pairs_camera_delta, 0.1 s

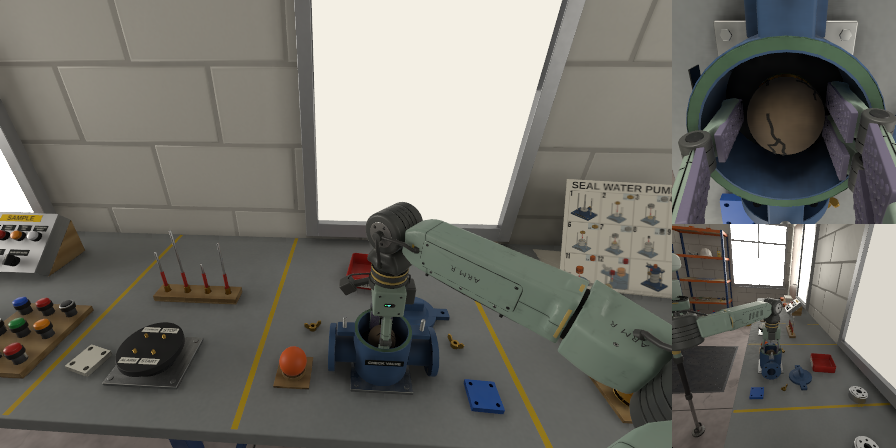R 91 221 603, -1 88 48, 6 -48 88, 60. Base. Camera 1367, 0 -88 -48

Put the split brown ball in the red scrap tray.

grip=-11
